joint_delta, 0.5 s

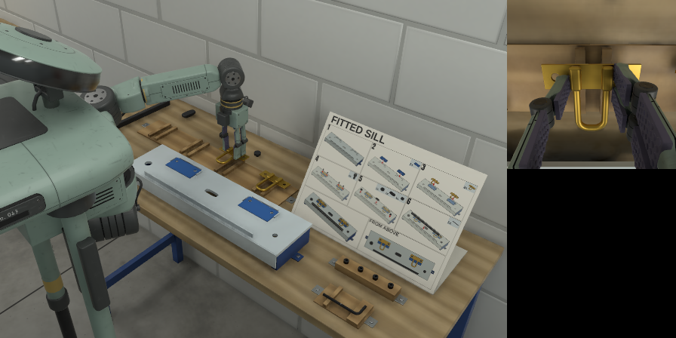R joints -68 100 81 97 78 97 -39, 714 162 66, 0 0 -100, 14 -99 0, 43. Torso joints 618. Base. Camera -156 -898 976, 54 60 -59, 75 -67 1

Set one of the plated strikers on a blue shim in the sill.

R330554410660396522481490 B500500500
